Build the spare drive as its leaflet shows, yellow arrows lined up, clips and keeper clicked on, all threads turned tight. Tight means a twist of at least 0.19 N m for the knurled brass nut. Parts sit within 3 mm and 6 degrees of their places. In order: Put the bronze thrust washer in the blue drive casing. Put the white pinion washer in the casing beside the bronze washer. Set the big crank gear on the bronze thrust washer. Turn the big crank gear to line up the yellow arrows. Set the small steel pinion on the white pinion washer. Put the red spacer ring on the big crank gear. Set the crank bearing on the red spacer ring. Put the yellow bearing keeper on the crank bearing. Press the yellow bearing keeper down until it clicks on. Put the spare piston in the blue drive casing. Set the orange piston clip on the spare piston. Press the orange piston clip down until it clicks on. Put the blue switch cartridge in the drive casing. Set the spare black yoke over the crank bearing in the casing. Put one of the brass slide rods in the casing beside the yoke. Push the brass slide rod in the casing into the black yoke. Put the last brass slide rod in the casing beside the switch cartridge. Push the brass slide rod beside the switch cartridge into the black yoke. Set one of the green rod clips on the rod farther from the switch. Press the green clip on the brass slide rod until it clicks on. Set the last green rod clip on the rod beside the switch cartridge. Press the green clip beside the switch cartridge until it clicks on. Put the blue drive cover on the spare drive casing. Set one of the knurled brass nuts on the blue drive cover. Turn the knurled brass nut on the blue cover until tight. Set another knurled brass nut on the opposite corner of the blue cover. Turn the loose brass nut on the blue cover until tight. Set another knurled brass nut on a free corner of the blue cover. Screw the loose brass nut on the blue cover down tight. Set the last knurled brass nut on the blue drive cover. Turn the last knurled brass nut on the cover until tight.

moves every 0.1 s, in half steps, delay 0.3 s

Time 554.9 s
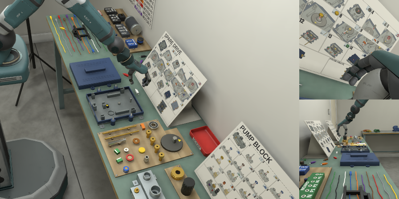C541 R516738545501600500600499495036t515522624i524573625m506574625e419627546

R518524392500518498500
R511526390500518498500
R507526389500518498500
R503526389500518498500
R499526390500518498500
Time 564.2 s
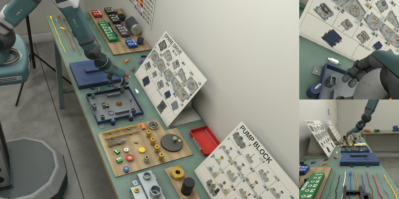C541 R489753561503600504600497502026t516527624i524568625m506569624e416624552

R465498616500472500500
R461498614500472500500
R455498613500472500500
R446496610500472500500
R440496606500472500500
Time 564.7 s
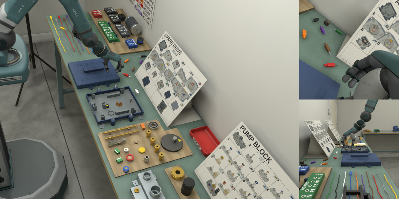C541 R481752589502600504596497527029t515524625i524569625m506569625e412623563

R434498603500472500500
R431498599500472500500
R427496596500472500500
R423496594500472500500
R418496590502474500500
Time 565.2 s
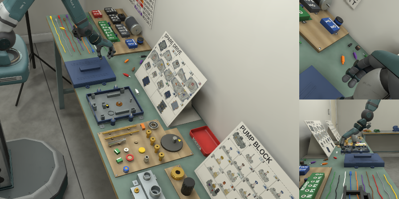C541 R466751618501600503585497552029t515524625i524569625m506569625e405623575

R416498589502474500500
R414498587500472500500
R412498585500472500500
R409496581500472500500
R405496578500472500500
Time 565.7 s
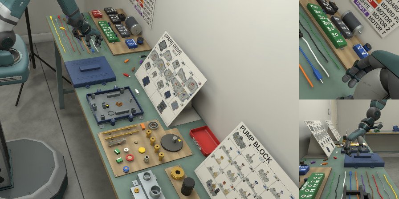C541 R447750641501600503570497571029t515524625i524569625m506569625e397623584

R405496576500474500500
R405498576502474500500
R403498574502474500500
R400498572500474500500
R400496568500474500500
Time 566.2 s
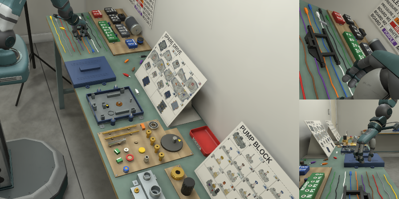C541 R427749659501600503552497585029t515524625i524569625m506569625e390623590

R402496566500476500500
R405498561500478500500
R413498555500480500500
R434498541502484500500
R456498526502490500500
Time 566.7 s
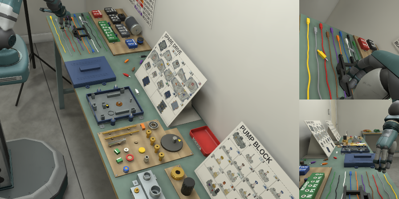C541 R403748676501600503531497595029t515524625i524569625m506569625e381625597

R479500512
R490500505
hold
hold
hold
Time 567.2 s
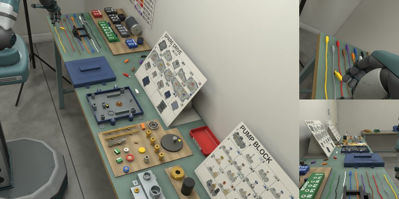C541 R389748686501600503519497598029t515524625i524569625m506569625e376627601

B500500497
B500500490
B500500482
B500500475
R502500498 B500500468
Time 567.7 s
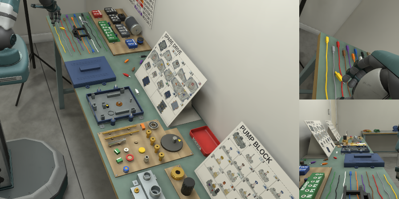C541 R389748686501600503520497598029t515524625i524569625m506569625e376627601

B500500462
R502498500 B500500455
B500500449
R502500500 B500500443
B500500438
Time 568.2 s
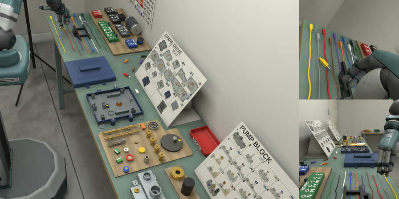C541 R404748680501600503530497595029t515524625i524569625m506569625e381627599

B500500433
B500500428
B500500424
B500500421
B500500418
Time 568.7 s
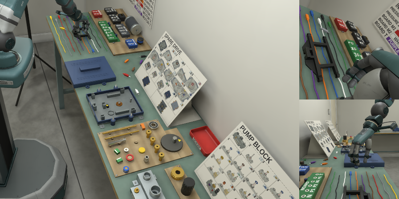C541 R437748663502600503553497585029t515524625i524569625m506569625e395627589

B500500416
B500500413
R502498498 B500500412
B500500412
R500500498 B500500412
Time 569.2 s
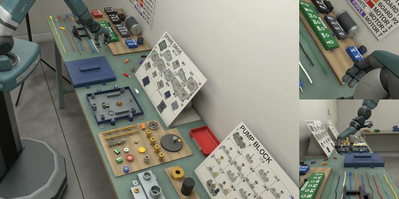C541 R466748636503600502573497568029t515524625i524569625m506569625e405627577

B500500412
B500500414
B500500415
B500500418
B500500421
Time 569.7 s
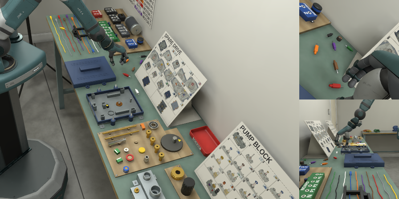C541 R489748595503600501591497541029t515524625i524569625m506569625e413627559

B500500425
B500500429
B500500434
B500500439
B500500445
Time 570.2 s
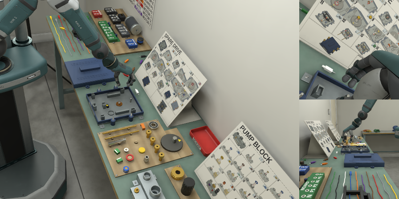C541 R499748553503600500599497513029t515524625i524569625m506569625e415627540

R500498500 B500500451
B500500457
R500500502 B500500463
B500500470
B500500477
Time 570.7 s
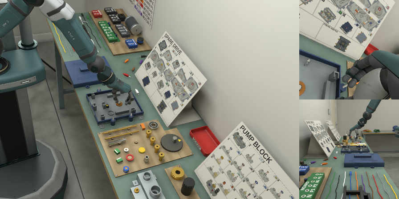C541 R497748521503600500600497492029t515524625i524569625m506569625e412627524

B500500484
R500500502 B500500491
B504500497
B515500500
B531500501
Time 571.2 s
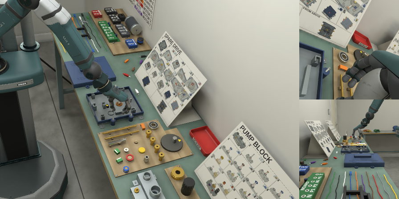C541 R495748510503600499599497484029t515524625i524569625m506569625e411627520

B545500501
B554500501
B557500500
B554500500
B546500500
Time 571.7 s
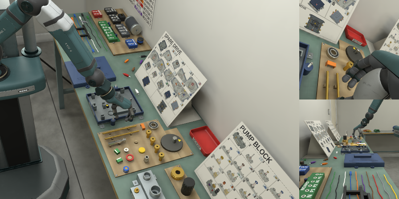C541 R501748497503600499599497484029t515524625i524569625m506569625e415627509

R498498502 B533500500
B517500500
hold
hold
hold
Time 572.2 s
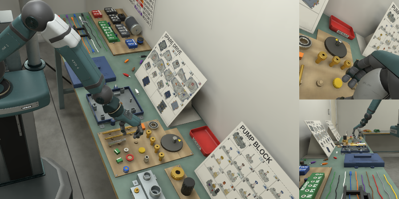C541 R510748475503600500599497484029t515524625i524569625m506569625e425627486

hold
R500500498
hold
hold
hold
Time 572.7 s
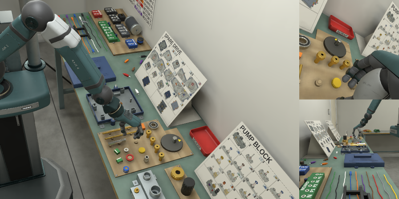C541 R510748475503600500599497484029t515524625i524569625m506569625e425627485

R498508496
R495518492500502500500
R493534487500504500500
R492544481500504500500
R492550481500504500500
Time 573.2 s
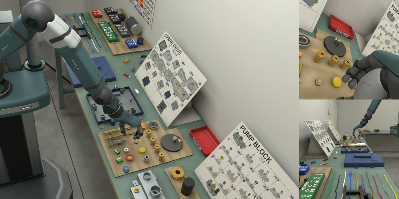C541 R509749475503600499599497484029t515524625i524569625m506569625e425627485

R492548483500504500500
R495544486
R497536490
R498530496
R498524498
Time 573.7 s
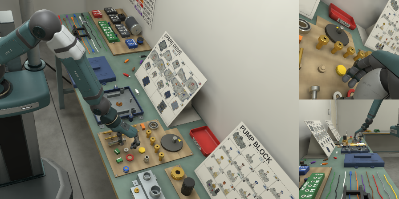C541 R508761471503600500598497480029t515524625i524569625m506569625e431633482

R498514500
hold
hold
Rt500506500i500495500m500495500
Ri500491500
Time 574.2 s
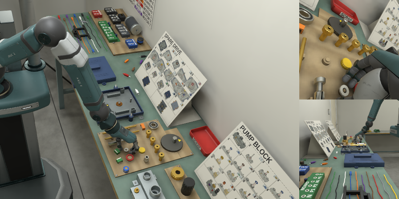C541 R507767470503600499598497480029t515524625i524569625m506569625e435638481

Rt500506500i500496500m500495500
Rt500505500i500495500m500495500
Rt500504499i500499500m500498499
Rt500502500i500498500m500497500
Rt500504498m500498499
Rt501508498i499497499m500497499
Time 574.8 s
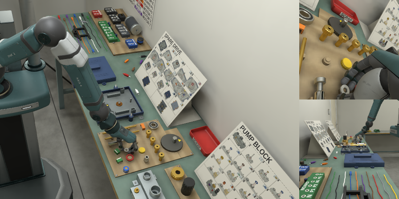C541 R507767470503600499598497480015t515532625i524562625m506562625e435638481

Rt501511497i499496499m500496498
Ri499496498
Ri499495498m500495498
hold
hold
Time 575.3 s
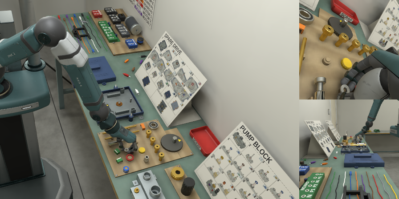C541 R507767470503600499598497480012t515534624i524561625m506561625e435638481

R500488500
R500474502
R499456514500498500500
R499444532500494500500
R502448562500488500500
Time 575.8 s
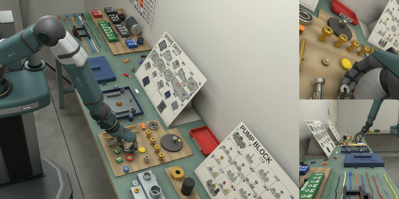C541 R507764470503600499598497480012t515534624i523561625m506561625e434636481

R500464586500482500500
R502478602500478500500
R502488606500478500500
R502494608500478500500
R500498608500478500500
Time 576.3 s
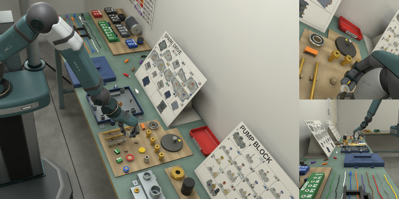C541 R508754487504600499600496492012t515534624i523561625m506561625e428629490

R501500610500478500500
R501500610502478500500
R501500610502480500500
R501502610500480500500
R500506608500478500500
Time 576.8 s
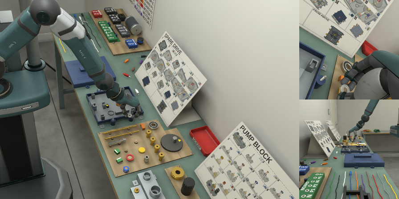C541 R508753511503600500599497511012t515534624i523561625m506561625e428629498

R498510607500480500500
R500518599502482500500
R500524582502486500500
R499528552500492500500
R499524526500496500500
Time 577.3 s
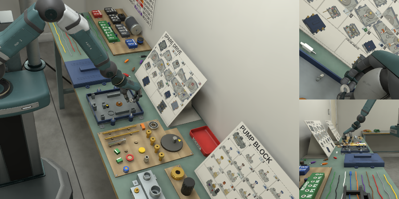C541 R509755538503600500596497529012t515534624i523561625m506561625e429632510

R497514510
hold
hold
hold
R500504500502502502500
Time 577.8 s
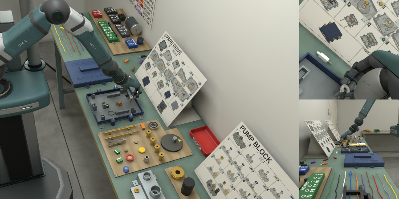C541 R509760548503600501594497534012t515534624i523561625m506561625e432637516

R500508500502504502500
R500510500
R500510500
R500510500
R500510500
hold
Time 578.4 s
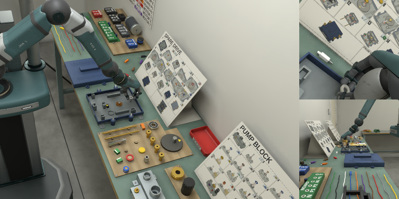C541 R509762548502600502594497533012t515534624i523561625m506561625e433639517

hold
hold
Rt500505499i500498500m500498500
Rt500499500i500499500m500499500
Rt500498500i500502500m500502500
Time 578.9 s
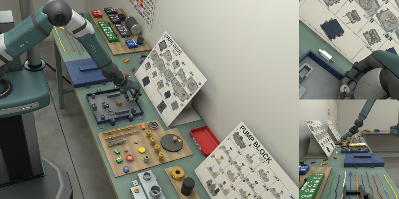C541 R509763548502600502594497533012t515534624i523561625m506561625e434639517

Rt500496500i500504500m500504500
Rt500497500i500505500m500505500
Rt500496500i500503500m500503500
Ri500501500
hold
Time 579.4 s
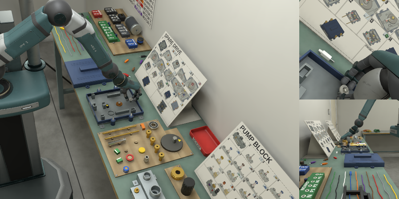C541 R509763548502600502594497533019t515530624i524564625m506564625e434639517

Rm500501500
Rm500502500
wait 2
R500488500
R502476498
R513464485500504500500
R527458467500508500500t500497500i500503500m500503500
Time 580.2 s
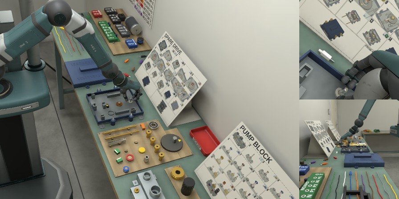C541 R509763548502600502594497533024t515527624i524566625m506567625e433639517

R545464445500512500500i500504500
R560476430500514500500m500502500
R567488423500516500500
R569494421500516500500
R567498419500516500500
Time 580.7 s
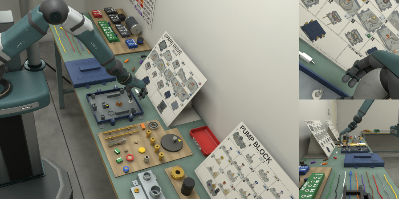C541 R517754538502600502597497525030t515524624i524569625m506570625e433636511

R566498417500516498500
R568498417500514498500
R568500417498514498500
R567500419498514500500
R567500419500514500500
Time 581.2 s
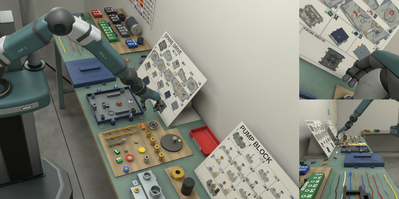C541 R535753518503600501599497511030t515524624i524570625m506570625e440643502

R567502419500512498500
R567504419500512498500
R561506426500510498500
R552508437500508498500
R536512456500506498500
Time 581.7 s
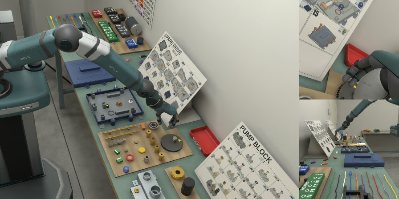C541 R551754499502600500600498500030t515524624i524570625m506570625e446652496

R519514472
hold
R502502496
hold
hold
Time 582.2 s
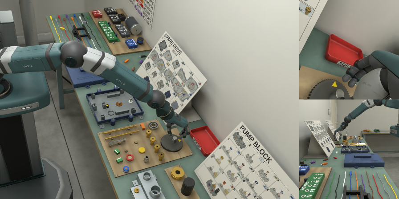C541 R561757487502600500600498494030t515524624i524570625m506570625e451664490

R498506498
R496514498
R498524498500500500500
R500528500
R500524500
R498518500
